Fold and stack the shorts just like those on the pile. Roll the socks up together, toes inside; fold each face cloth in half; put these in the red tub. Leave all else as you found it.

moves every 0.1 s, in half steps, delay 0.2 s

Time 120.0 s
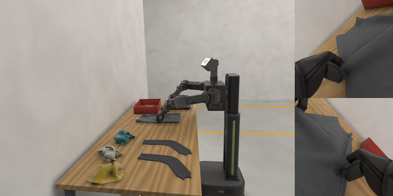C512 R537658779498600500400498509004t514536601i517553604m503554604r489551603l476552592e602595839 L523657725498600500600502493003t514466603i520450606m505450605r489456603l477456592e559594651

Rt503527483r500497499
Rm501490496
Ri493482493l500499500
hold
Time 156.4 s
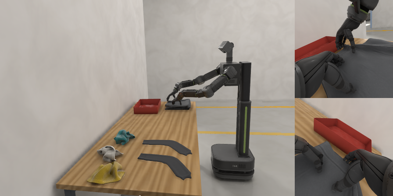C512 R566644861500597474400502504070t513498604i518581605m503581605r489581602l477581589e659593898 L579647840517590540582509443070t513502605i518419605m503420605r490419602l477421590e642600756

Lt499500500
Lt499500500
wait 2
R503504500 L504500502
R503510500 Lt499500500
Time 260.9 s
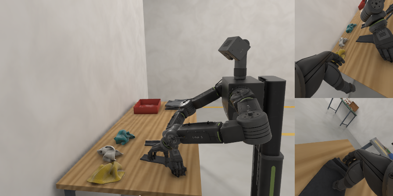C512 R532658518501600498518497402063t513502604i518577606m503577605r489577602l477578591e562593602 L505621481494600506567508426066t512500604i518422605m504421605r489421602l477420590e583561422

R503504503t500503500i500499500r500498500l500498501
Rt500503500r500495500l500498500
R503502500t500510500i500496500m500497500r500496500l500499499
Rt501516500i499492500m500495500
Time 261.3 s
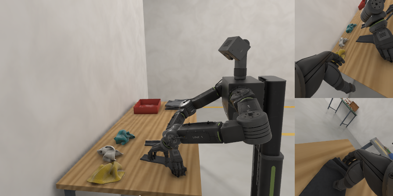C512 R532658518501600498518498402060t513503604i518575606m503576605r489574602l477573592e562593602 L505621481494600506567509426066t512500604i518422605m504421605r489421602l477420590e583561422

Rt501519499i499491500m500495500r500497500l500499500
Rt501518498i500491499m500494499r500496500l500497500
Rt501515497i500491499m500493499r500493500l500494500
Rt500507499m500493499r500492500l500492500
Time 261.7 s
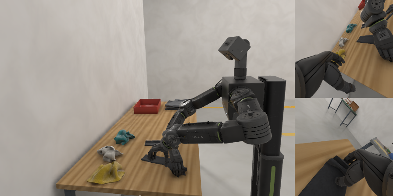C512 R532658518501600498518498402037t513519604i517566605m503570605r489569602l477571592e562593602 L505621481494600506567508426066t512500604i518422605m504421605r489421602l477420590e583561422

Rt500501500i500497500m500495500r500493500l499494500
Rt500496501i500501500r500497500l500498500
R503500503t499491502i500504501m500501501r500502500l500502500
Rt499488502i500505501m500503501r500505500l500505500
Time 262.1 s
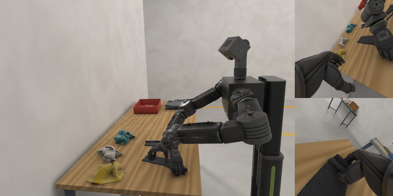C512 R532658518501600498518498402024t513525603i517560605m503563604r489561602l477563592e563594602 L505621481494600506567508426066t512500604i518422605m504421605r489421602l477420590e583561422

Rt499488502r500505500
Rt500488501
Rt500489501i500501500
Rt500490501
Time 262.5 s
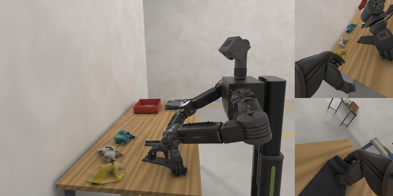C512 R532658518501600498518498402036t512517604i517565606m503566605r489566602l477568592e562593602 L505621481494600506567509426066t512500604i518422605m504421605r489421602l477420590e583561422

Rt500497501i500498500m500498500r500498500l500498500
Rt501506499i500496499r500494500l500493500
Rt501514498i500493499m500497499r500494500l500494500
R503502503t502520496i500491498m500496499
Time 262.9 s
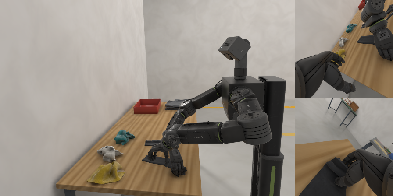C512 R532658518501600498518498402039t512513605i517564606m503565605r489564602l477566592e562593602 L505621481494600506567509426066t512500604i518422605m504421605r489421602l477420590e583561422

Rr500497500l500498500
R503500500t501511497i500494499m500496499r500497500l500497500
Rt500502500i500498500m500497500r500496500l500496500
R503500500t499497502r500496500l500496500
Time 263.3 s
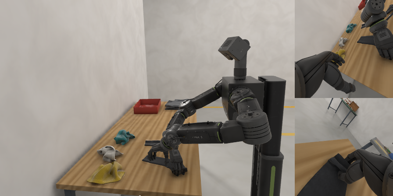C512 R532658518501600498518498402015t514531601i517555604m503561604r489559602l477561592e563594602 L505621481494600506567508426066t512500604i518422605m504421605r489421602l477420590e583561422

Rt499495502i500501501r500496500l500496500
Rt499495502
R501502501i500501501r500498500l500498500
Rt499496502m500499501r500498500l500498500
Rt499496501
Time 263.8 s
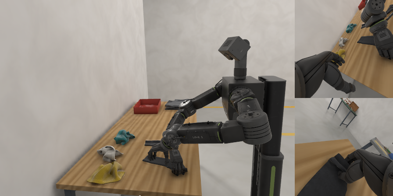C512 R532658518501600498518497402016t513529603i517555605m503558605r489553602l477555592e563594602 L505621481494600506567509426066t512500604i518422605m504421605r489421602l477420590e583561422

hold
Rr500499500l500499500
R503502503t499495501i500501500r500501500l500501500
Rt499493501i500503500m500501500r500505500l500505500
Rt499492501i500504500r500507500l500507500
Rt500492501
Rt500492501m500501500
Rt500496501i500498500m500499500r500499500l500499500
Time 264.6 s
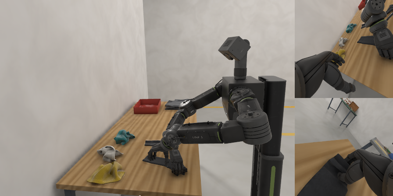C512 R532658518501600498518497402022t513524603i517559605m503558605r489558602l476560592e563594602 L505621481494600506567509426066t512500604i518422605m504421605r489421602l477420590e583561422

Rt500503500r500495500l500495500
Rt501510498i500495499m500497499
Rt501515496i500493498m500496499
R501500501r500498500
Ri500496499m500497500r500498500l500498500
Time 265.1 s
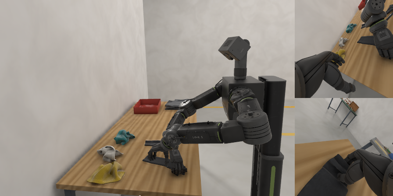C512 R532658518501600498518498402016t513528603i517555605m503557605r489555602l476556592e563594602 L505621481494600506567508426066t512500604i518422605m504421605r489421602l477420590e583561422

R501500501t501504499i500497500m500497500r500498500
Rr500498500l500498500
R504502502t501504499i500496499r500498500l501498500
Rt500502500i500497500r500497500l501497500
Rt500499501i500499500
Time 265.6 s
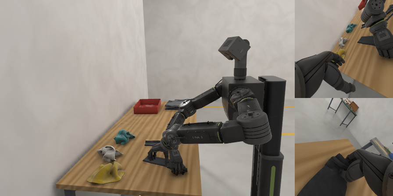C512 R532658518501600497518497402004t514535601i518551604m503553604r489552602l477553592e563594602 L505621481494600506567508426066t512500604i518422605m504421605r489421602l477420590e583561422

Rt500497502i500501501m500500501
Rt500499501i500499500m500499500
Rt500505499i500497499m500498500r500499500l500499500
Rt501508497i500495498m500497499r500498500
Rt501509497i500494498l500499500
R501502501m500497499
hold
Rl500499500
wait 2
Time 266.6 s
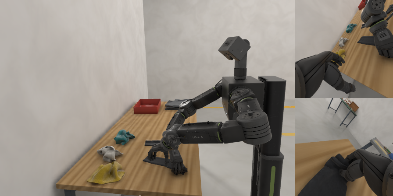C512 R532658518501600497518497402003t514536602i518551604m503551605r489548602l477549592e563594602 L505621481494600506567509426066t512500604i518422605m504421605r489421602l477420590e583561422

Rm500497500
hold
hold
Rt500509497i499493498m501497499r500499500
R503500503l500499500
hold
Rm500496499
R501502501t501509496r500499500
hold
Ri500492498
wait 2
R501492504499502501500l500499500
R501482510497502500500
R499466514494504500500r500499499
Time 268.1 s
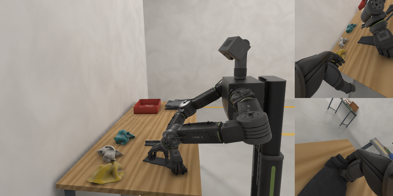C512 R532658518501600497518497402003t514535602i517551605m503550605r489547603l477548592e563594602 L505621481494600506567509426066t512500604i518422605m504421605r489421602l477420590e583561422

R498452518493506498500t501510496
R496438525492508500500m500496499
R493428528490510498500
R490422534492514497500
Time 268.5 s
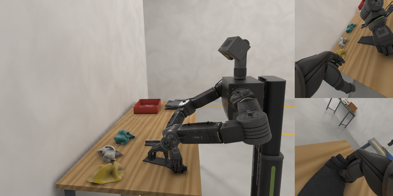C512 R532653520501600495516495401003t514535602i517551605m503550605r489546602l477547592e562592608 L505621481494600506567508426066t512500604i518422605m504421605r489421602l477420590e583561422

R487420536493518495500i500492497e494462549
R484420539496522496500e495456551
R483420538496522496500e497456547
R481422539495522494500e498456545
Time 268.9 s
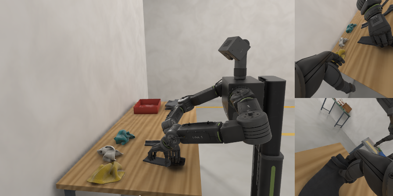C512 R530641525502600490508490401002t514535602i518551605m503550605r489546602l477547592e562586616 L505621481494600506567509426066t512500604i518422605m504421605r489421602l477420590e583561422

R480424540496522493500e501460543
R477426543496522493500r500499500e503462541
R476426544497524494500
R476426544496524496500
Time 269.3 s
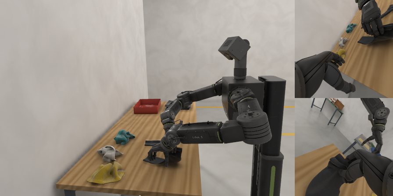C512 R527629531503599488496488401002t513535602i518551605m503550605r489546602l477547592e562580624 L505621481494600506567508426066t512500604i518422605m504421605r489421602l477420590e583561422

R477428546496524496500
R477428549495524494500
R478430550496524493500
R478430553496526493500
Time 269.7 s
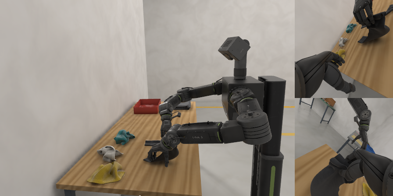C512 R522618537504599485482486403002t513535602i518551605m503550605r489545602l477547592e563574630 L505621481494600506567509426066t512500604i518422605m504421605r489421602l477420590e583561422

R478432553495528494500
R479432554495528494500e518462540
R481432556495528494500e518462538
R482434557495526494500e520462536
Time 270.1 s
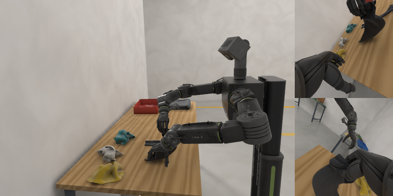C512 R519607545506598482468485406002t513535602i518550605m503550605r489545602l477547592e566569637 L505621481494600506567509426066t512500604i518422605m504421605r489421602l477420590e583561422

R481436559496528496500
R480438561496528496500
R479440563496528496500
R480446567495528494500
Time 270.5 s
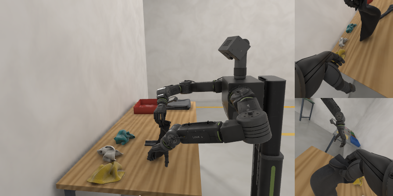C512 R515597554506598479454484413002t512535602i518550605m503550605r489545602l477547592e569563643 L505621481494600506567509426066t512500604i518422605m504421605r489421602l477420590e583560422

R480450570495530494500
R480460576495530494500
R478468577495532494500
R478476580496530496500t502510496
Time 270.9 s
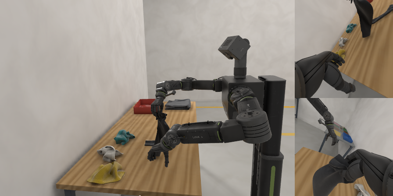C512 R512589564505597475441483421002t512536602i518550605m503550605r489545602l477547592e573559649 L505621481494600506567509426066t512500604i518422605m504421605r489421602l477420590e583560422

R478480583497530497500e534486534 Le497504500
R481484586496528498500e537490534
R482486587496528498500e533492530
R482488587497526497500e534492528
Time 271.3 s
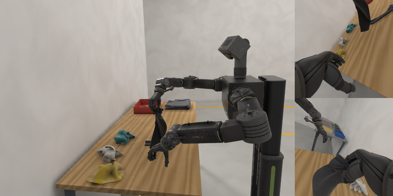C512 R508585576503596472428483433002t512536602i518550605m503550605r489545602l477547592e579557654 L505621481494600506567509426066t512500604i518422605m504421605r489421602l477420590e583560422

R482488587497526497500e532496525
R485492587499526499500e530500524
R485492587499526499500e533500524
R488494579499524499500e525496518
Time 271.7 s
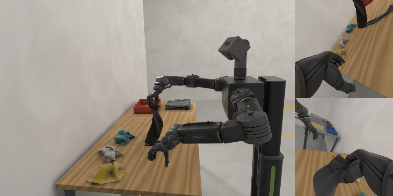C512 R504583590500595470419483444002t512536602i518550605m503550605r489545602l477547592e584557659 L505621481494600506567508426066t512500604i518422605m504421605r489421602l477420590e583561422

R489496570499520499500
R492498556499516499500
R494498544499512499500
R497498527
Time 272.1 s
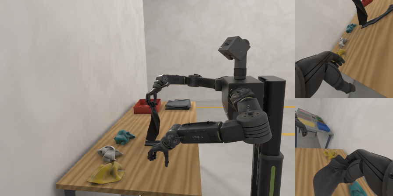C512 R502583602497595469412483455002t512536602i518550605m503550605r489545602l477547592e588556661 L505621481494600506567508426066t512500604i518422605m504421605r489421602l477420590e583561422

hold
hold
hold
hold
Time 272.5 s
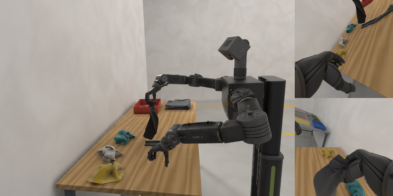C512 R501583606497595469411483458002t511536602i518550605m503550605r489545602l477547592e589557662 L505621481494600506567508426066t512500604i518422605m504421605r489421602l477420590e583561422

hold
hold
hold
hold
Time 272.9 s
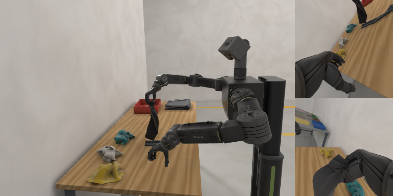C512 R501583606497595469411483459002t511536602i518550605m503550605r489545602l477547592e589556662 L505621481494600506567508426066t512500604i518422605m504421605r489421602l477420590e583561422

hold
hold
hold
hold
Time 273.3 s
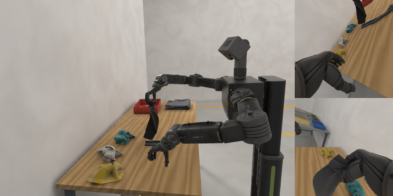C512 R501583606497595469411483459002t511536602i518550605m503550605r489545602l477547592e589556662 L505621481494600506567508426066t512500604i518422605m504421605r489421602l477420590e583561422

hold
hold
hold
hold
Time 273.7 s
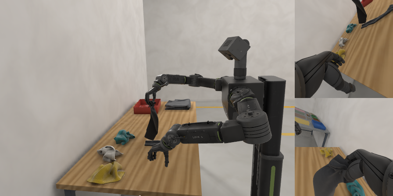C512 R501583606497595469411483459002t511536602i518550605m503550605r489545602l477547592e589556662 L505621481494600506567508426066t512500604i518422605m504421605r489421602l477420590e583561422

hold
hold
hold
hold
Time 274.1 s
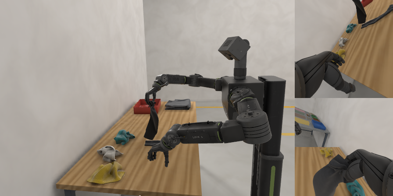C512 R501583606497595469411483459002t511536602i518550605m503550605r489545602l477547592e589556662 L505621481494600506567508426066t512500604i518422605m504421605r489421602l477420590e583561422

hold
hold
hold
hold
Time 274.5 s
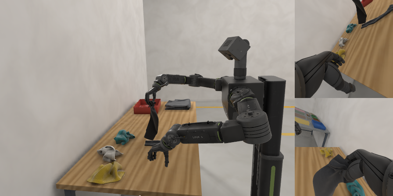C512 R501583606497595469411483459002t511536602i518550605m503550605r489545602l477547592e589556662 L505621481494600506567508426066t512500604i518422605m504421605r489421602l477420590e583561422

hold
hold
hold
hold
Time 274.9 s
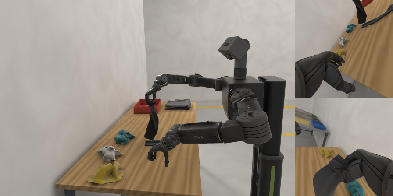C512 R501583606497595469411483459002t511536602i518550605m503550605r489545602l477547592e589556662 L505621481494600506567508426066t512500604i518422605m504421605r489421602l477420590e583561422

hold
hold
hold
hold
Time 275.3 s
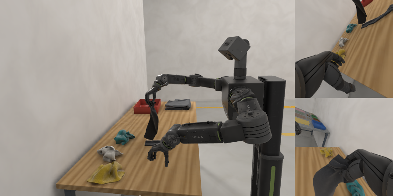C512 R501583606497595469411483459002t511536602i518550605m503550605r489545602l477547592e589556662 L505621481494600506567508426066t512500604i518422605m504421605r489421602l477420590e583561422

hold
R501500501500504500500
R500500503500508500500
R499500501500512500500
R497500500499516501500
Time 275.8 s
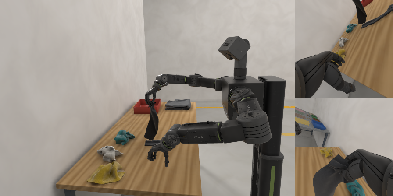C512 R501583606497595469410484459002t511536602i518550605m503550605r489545602l477547592e589556662 L505621481494600506567508426066t512500604i518422605m504421605r489421602l477420590e583561422

R494500500500522500500
R494502500500526500500
R492502500500528500500
R492502500500530500500
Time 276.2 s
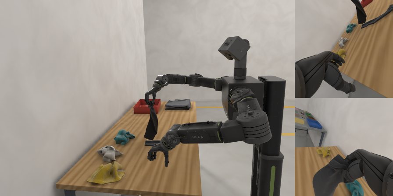C512 R500583606494595469407484468002t511536602i518550605m503550605r489545602l477547592e590555662 L505621481494600506567508426066t512500604i518422605m504421605r489421602l477420590e583561422

R492502500500530500500
R493500501500530500500
R493502501500530500500
R493502501500532500500
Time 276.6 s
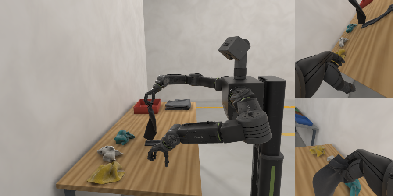C512 R498583606489595471403484483002t511536602i518550605m503550605r489545602l477547592e589554662 L505621481494600506567508426066t512500604i518422605m504421605r489421602l477420590e583561422

R492502500500532500500
R492500500500530500500e484490488
R492500500501530499500
R492502500500530500500
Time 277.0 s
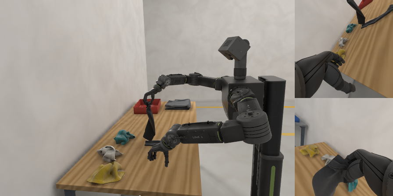C512 R496584606485595473401484500002t511536602i518550605m503550605r489545602l477547592e588553661 L505621481494600506567508426066t512500604i518422605m504421605r489421602l477420590e583561422

R493502498500530500500
R492502500500530500500
R492502500500530500500
R492502500500532500500
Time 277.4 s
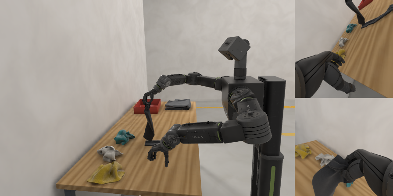C512 R494584606481595476402485515002t511536602i518550605m503550605r489545602l477547592e585552659 L505621481494600506567508426066t512500604i518422605m504421605r489421602l477420590e583561422

R492502500501532499500
R492502500501530499500e474490478
R492502500500530500500
R492500500500530500500
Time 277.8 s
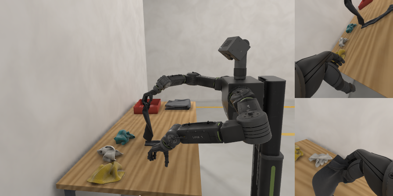C512 R492585606478595479406485532002t511536602i518550605m503550605r489545602l477547592e582552657 L505621481494600506567508426066t512500604i518422605m504421605r489421602l477420590e583561422

R493500501500528500500
R494500500500524500500
R496502501500520500500e485488484
R497502500500516500500
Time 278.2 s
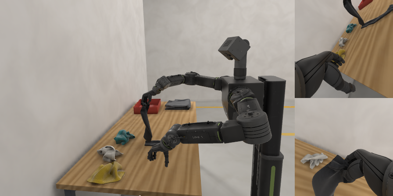C512 R491585606475595483412486546002t511536602i518550605m503550605r489545602l477547592e579551654 L505621481494600506567508426066t512500604i518422605m504421605r489421602l477420590e583561422

hold
R501498501
hold
hold
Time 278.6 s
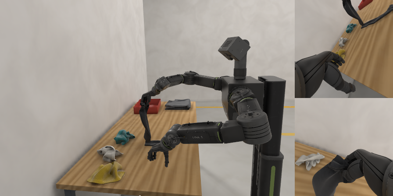C512 R490586606474595485416486553002t511536602i518550605m503550605r489545602l477547592e577549652 L505621481494600506567508426066t512500604i518422605m504421605r489421602l477420590e583561422

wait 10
R506502500
R508508500501498501500
R513516502503496503500
R515524502503496506500
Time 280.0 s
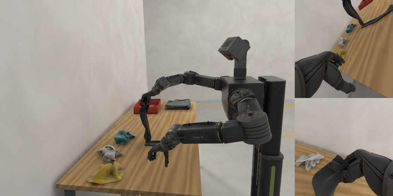C512 R490586606474595485416485553002t511536602i518550605m503550605r489545602l477547592e577549652 L505621481494600506567508426066t512500604i518422605m504421605r489421602l477420590e583561422

R520530504503494506500
R524534502504492507500
R527536503504490507500
R530538503502488509500
